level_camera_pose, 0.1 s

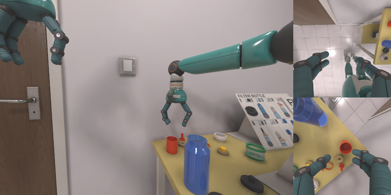R 129 139 430, -1 100 -1, -86 0 51, 53, tips 0 -37 145, 12 33 146, -12 33 146. L -256 -77 227, -1 100 -1, 99 1 13, 69, tips 0 46 146, 12 -41 147, -12 -41 147. Base. Camera 282, 0 7 100, 100 0 0
R532535358499600499414500551053t500500500i500500500m500500500 L436481307499600499599501513069t500500500i500500500m500500500 B500500500

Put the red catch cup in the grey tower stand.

R532541361499600500418500557066t500495501i500508501m500508501 L436481307500600499599501513070t500498499i500498500m500498500
